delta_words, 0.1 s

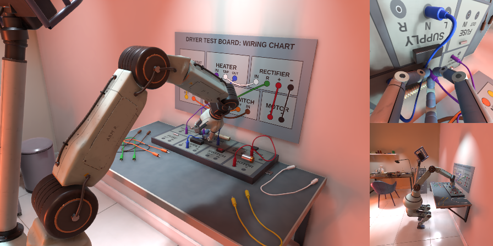R 86 446 1030, -23 78 58, -25 -62 74, 8, tips 0 -12 145, 11 5 146, -11 5 146. Base. Camera 505, 0 36 93, 100 -1 0

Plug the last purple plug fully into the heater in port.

R down 4 away 2 tipaway 0 close 8t500504498i490496495m511495494
